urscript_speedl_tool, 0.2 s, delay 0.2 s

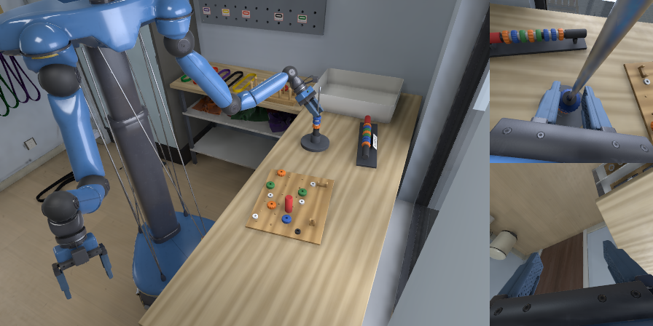R -459 762 473, 11 93 -36, 78 15 61, 94. L 296 815 1363, 57 71 -42, -59 0 -80, 34. Base. Camera 1003, -4 63 78, 100 6 0

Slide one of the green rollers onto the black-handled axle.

speedl(in_tool([0.000, 0.000, 0.000, 0.00, 0.00, 0.00]), a=5) # right
rq_move(0) # right
speedl(in_tool([-0.057, 0.052, -0.189, 0.00, 0.00, 0.00]), a=5) # left
rq_move(126) # left
set_base([0.000, 0.000, 0.00])
